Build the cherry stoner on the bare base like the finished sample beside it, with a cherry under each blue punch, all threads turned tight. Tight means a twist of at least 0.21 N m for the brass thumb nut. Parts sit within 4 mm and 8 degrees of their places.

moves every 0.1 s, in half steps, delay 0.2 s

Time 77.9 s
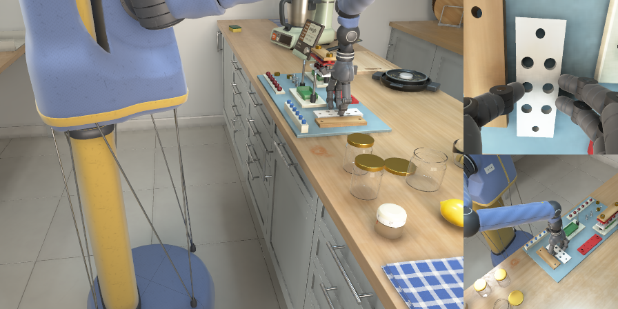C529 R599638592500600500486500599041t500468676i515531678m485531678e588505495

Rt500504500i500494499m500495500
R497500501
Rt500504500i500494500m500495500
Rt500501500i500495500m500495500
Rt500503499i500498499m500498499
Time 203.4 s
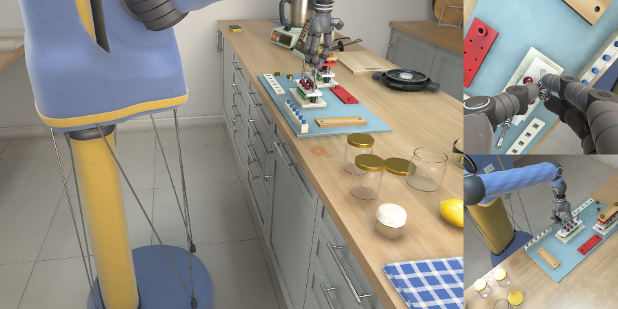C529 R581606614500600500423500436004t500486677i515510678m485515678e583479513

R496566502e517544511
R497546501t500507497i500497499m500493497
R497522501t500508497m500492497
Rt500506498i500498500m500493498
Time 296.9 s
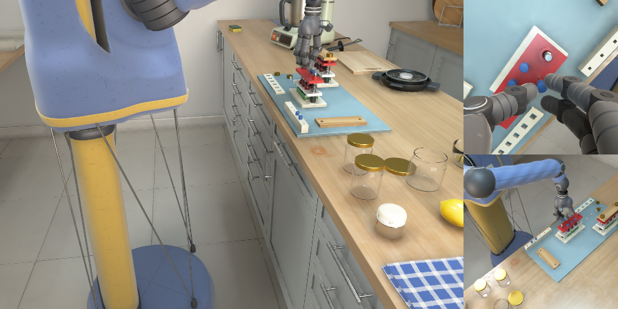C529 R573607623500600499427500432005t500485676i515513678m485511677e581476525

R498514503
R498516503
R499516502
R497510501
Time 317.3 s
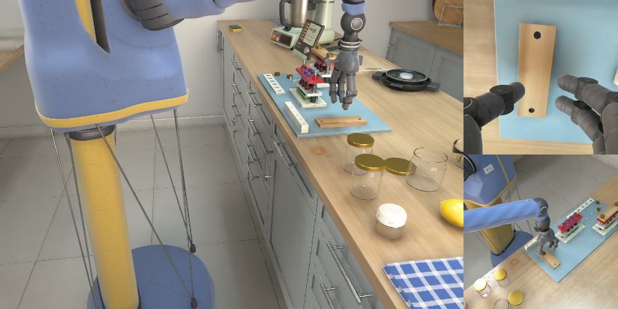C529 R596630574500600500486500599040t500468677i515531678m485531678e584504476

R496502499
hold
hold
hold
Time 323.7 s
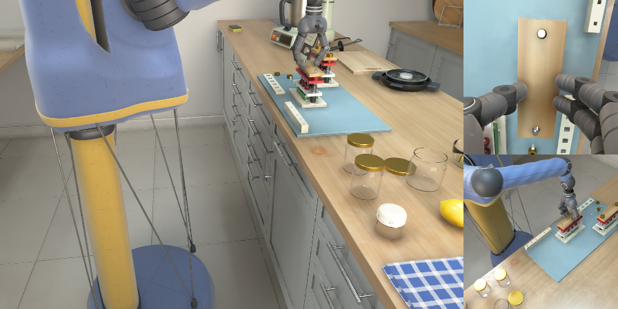C529 R576607631500600500401500485034t500471677i515528678m485527678e582479532

R497502501
hold
hold
Rt500520493
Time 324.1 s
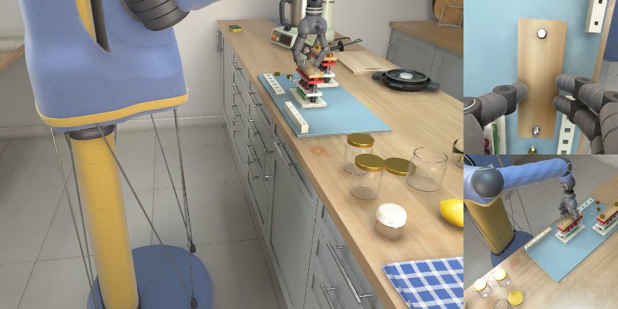C529 R576608631500600499401500485034t500471677i515527678m485527678e582479532

Rt500514495i500490497m500489496
Rt500503498i500499499m500498499
Rt500495500i500505500m500505500
Rt500494500i500506500m500506500
Rt500493501m500506500
R496496502t500502500i500498500m500497500
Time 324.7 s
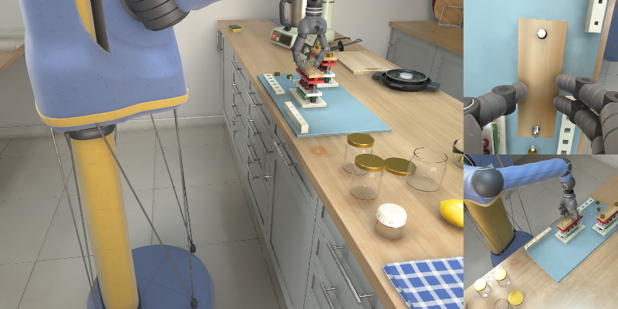C529 R576608631500600499401500485037t500470676i515529678m485529678e582479532

R496488502t500505500i500495500
R496476502
R493466517500488500500t500501500i500499500m500499500e491480511
R486464539500472500500t500506499i500496499m500495499e484472532
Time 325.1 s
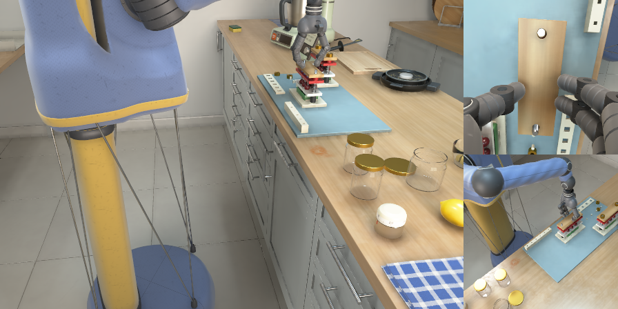C529 R576606631500600500401500485036t500470677i515528678m485528678e581478531

R478476570500452500500t500502500i500499500m500498500
R472496594498434499500t500508498i500494499m500494499
R470512605498426499500t500499500i500499500m500500501
R470522607500424500500i500500501e469502609
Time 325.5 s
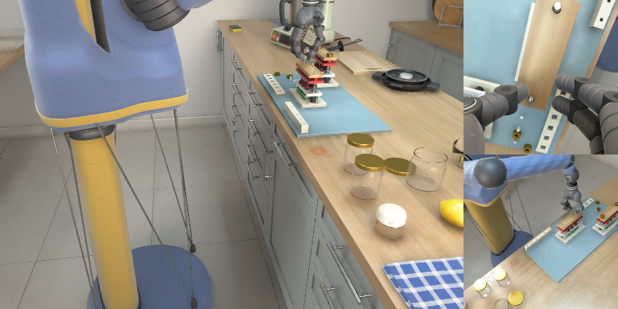C529 R572601645500600499412500452029t500474676i515526678m485525678e577473545

R470528605500422500500m500502500e465504608
R471532603500422500500e460510608
R469536602502424501500e458516609
R470540605503424499500
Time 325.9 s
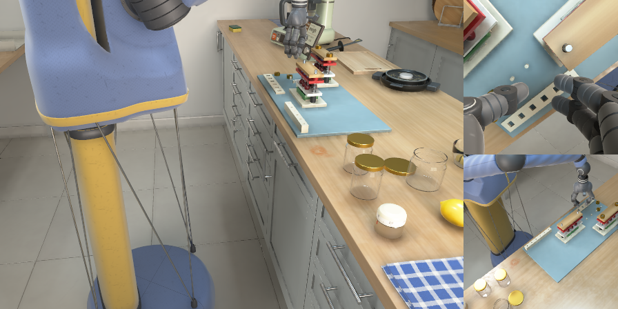C529 R566608669500600498454499411031t500473676i515526678m485525678e568474570

R470546607501422498500
R470550607501422498500e449544607
R469558606503424499500e469582595
R472566601503426499500e483612584
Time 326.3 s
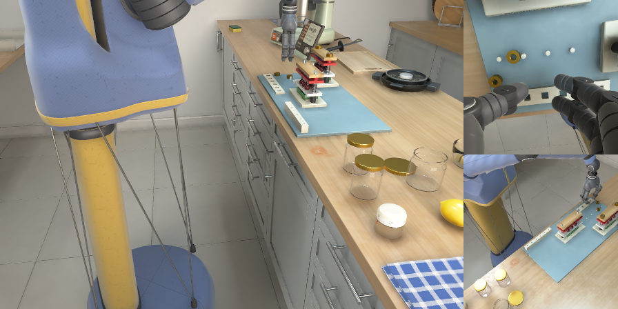C529 R561617689500600498504498400031t500473676i515526678m485526678e559477589

R479568579503442499500e486606569
R486564551501462498500e491590547
R492544523501480498500e497558522
R497522505e503532507
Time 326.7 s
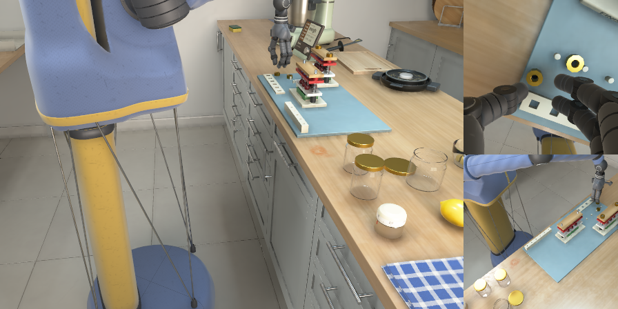C529 R555633710500600498553499415031t500473676i515526678m485526678e552500610

R499504497503500499500
hold
hold
hold
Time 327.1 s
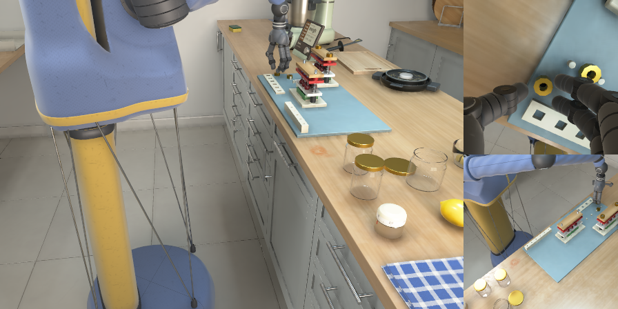C529 R555636711500600499555500417031t500473676i515526678m485526678e553503611

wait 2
R499498497
hold
R499498497
hold
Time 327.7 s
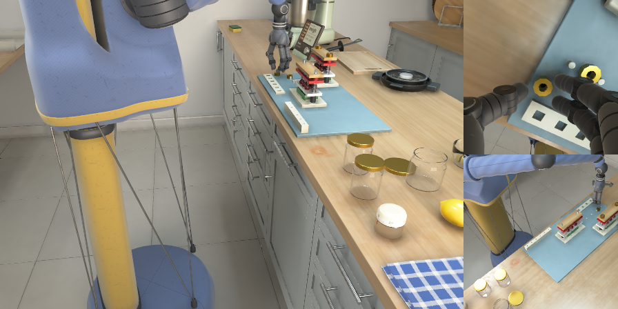C529 R555636711500600500555500417031t500473676i515526678m485526678e553503610

hold
R497514498
R497530498
R497524498
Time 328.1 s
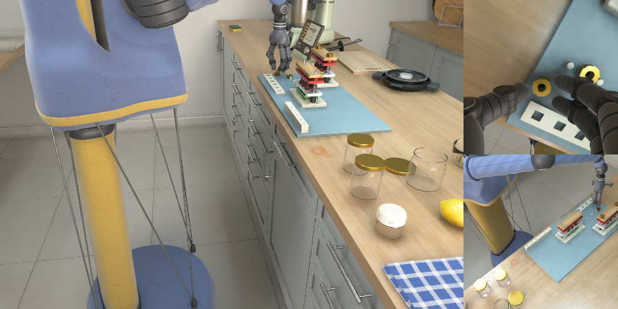C529 R555636710500600500555500417031t500473676i515526678m485526678e553503610

hold
hold
Rt500503500i500496500m500497500
Rt500509500i500495500m500496500
Rt500504500i500495500m500496500
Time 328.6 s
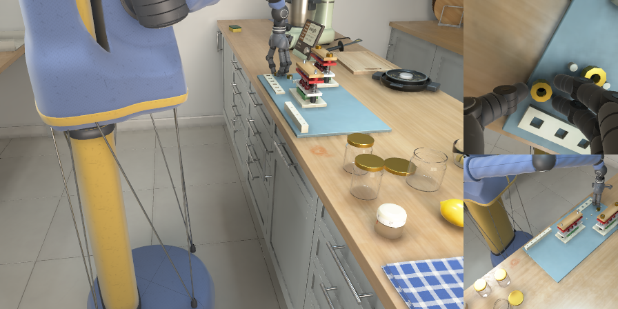C529 R555641710500600499555499417030t500473676i515525678m485525678e554506611

Rt500504500i500495500m500496500
Rt500499500i500495500m500496500
Rm500496500
Rt500501500i500499500m500499500
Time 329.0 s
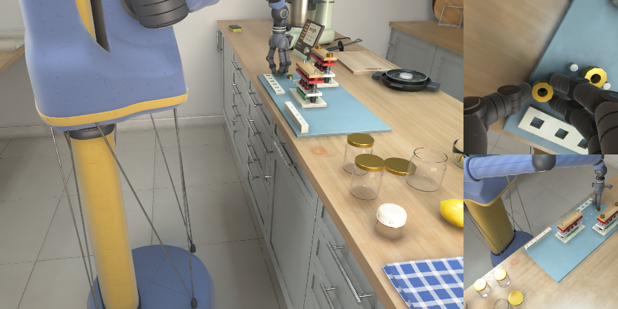C529 R555641710500600500555500417021t500477677i515520678m485521678e554506611

Rt500506498i500498499m500498499
Rt500510497i500495498m500496498
Rt500511497i500494498m500495498
Rt500510497i500494498m500495499
R499492497i500494498m500495499
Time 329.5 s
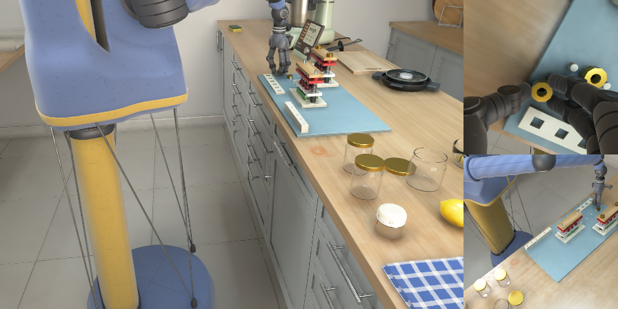C529 R555641710500600500555500417018t500478676i515518678m485519677e554506611

R500482493500498500500
R503464481500492500500t500510497i500493498
R510446463500484500500
R518428433500470500500
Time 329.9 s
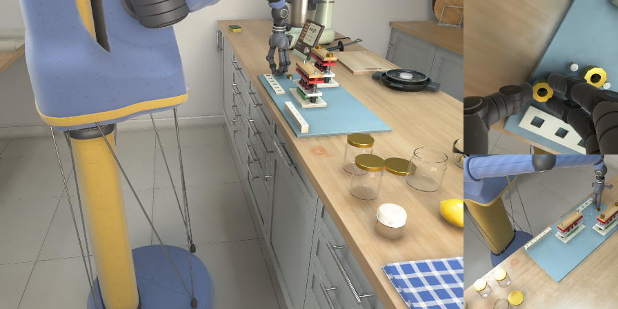C529 R555639710500600500556500417016t500479676i515518677m485518677e555503609

R527418408498460499500
R532416392497454501500
R534420386499450502500
R535424384499448502500
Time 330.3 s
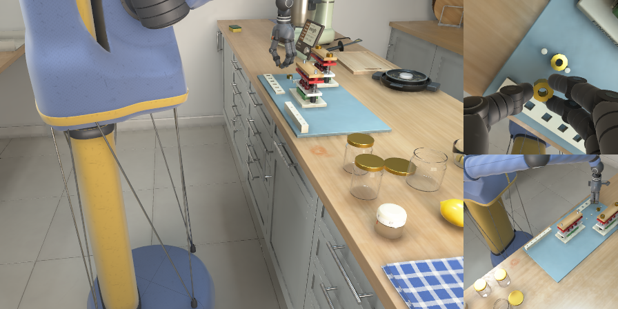C529 R560623694501600500575499434016t500480676i515518678m485518677e561484592

R533426383497446501500
R533432383496446502500e505420401
R532440385496448502500
R529464402497456501500
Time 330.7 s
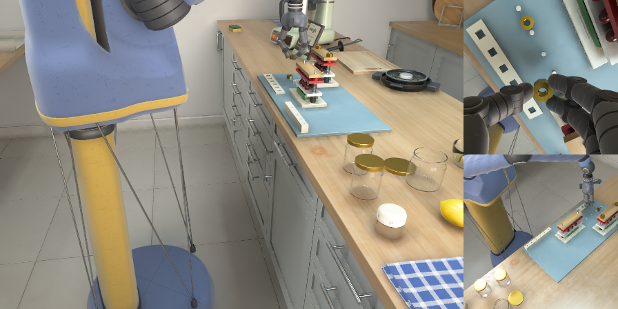C529 R568607668501600501595499468016t500480676i515518678m485518677e565465567

R522486426497466501500
R512502463497482501500
R502508489
hold
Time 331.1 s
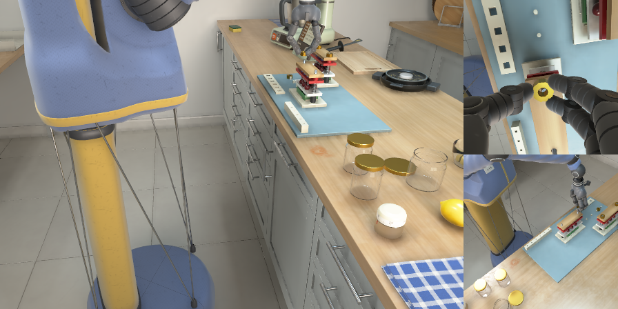C529 R574601649500600500600500497016t500480676i515518678m485518677e566458554

hold
hold
R498496499500500500500
R497498501
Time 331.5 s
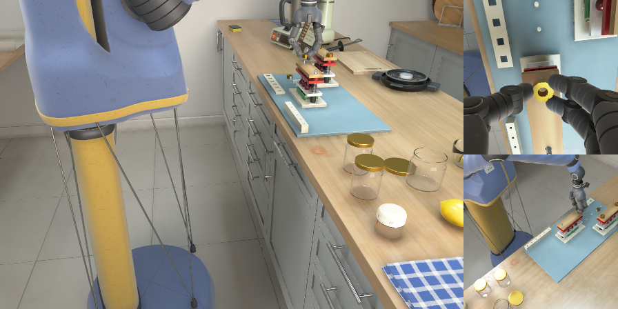C529 R574602649500600499600500498016t500480676i515518678m485518677e566458554

R496504502
R493510503
R494510501
R496510499
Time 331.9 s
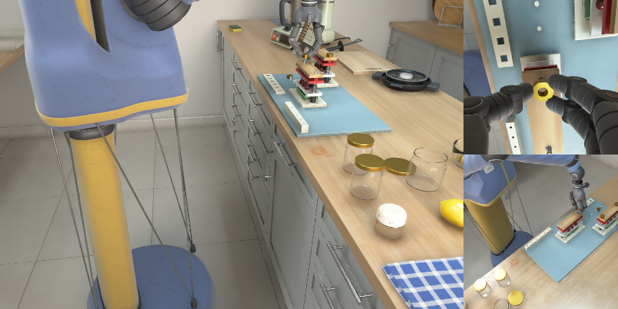C529 R574603649500600500600500498016t500480676i515518678m485518677e566459554

R497510501
R497510501
R497504501500506500500
R497498501500514500500
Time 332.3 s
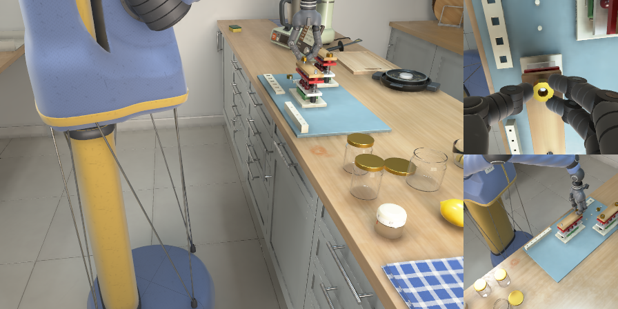C529 R574606649500600499600500498016t500480676i515518678m485518677e567460555

R496496502500530500500
R496498502501550498500
R499498502501572498500e517528492
R499498502500590500500
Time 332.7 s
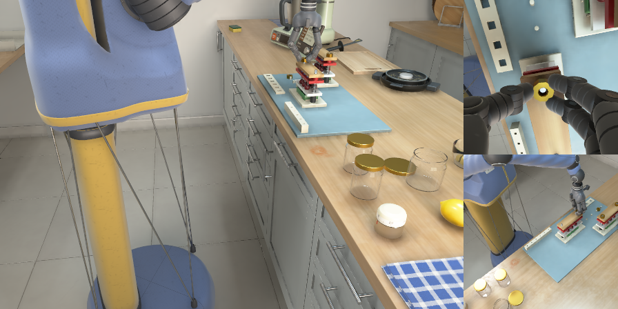C529 R574606649500600500598500481015t500480676i515518678m485518677e569463554

R499498502500598500500
R499498502501598498500
R499498502501600498500e522536493
R500498500500600500500
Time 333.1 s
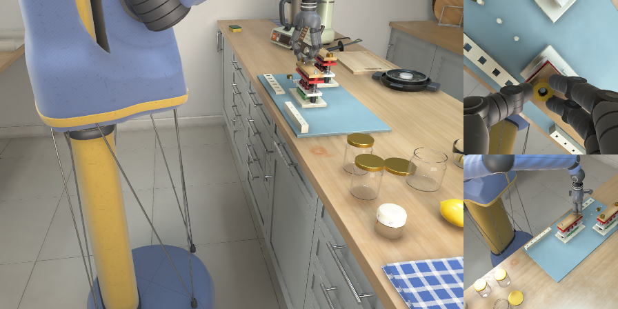C529 R574607649500600500571500429015t500480676i515518678m485518677e573469552

R502498501500600500500
R500498500501598498500e519538493
R501498498501598498500
R501498498500600500500e516534494
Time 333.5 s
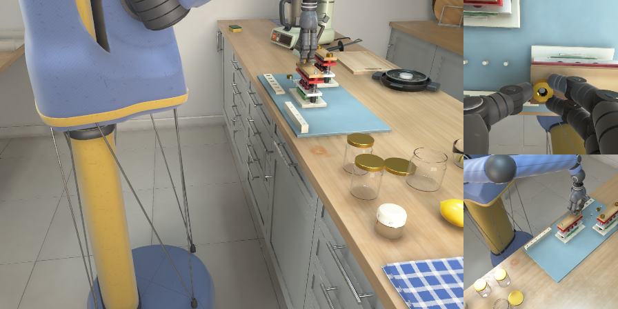C529 R575607649500600500502500400015t500480676i515518678m485517677e577476549

R501498498500600500500
R499498497499596497500
R499498497499596497500e512530496
R498498499500596500500
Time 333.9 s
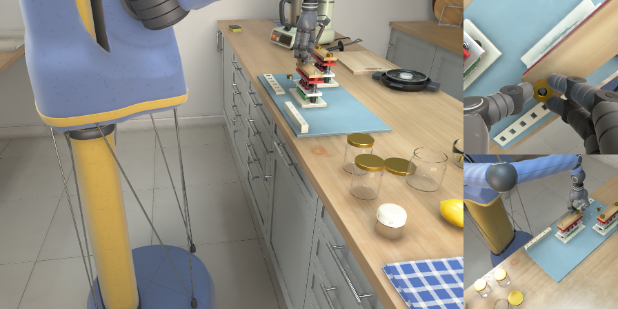C529 R575607649500600500427500432015t500480676i515518678m485518677e582485546

R497498498500594500500
R497498498500594500500e509528497
R497498498500594500500
R497498498501594498500
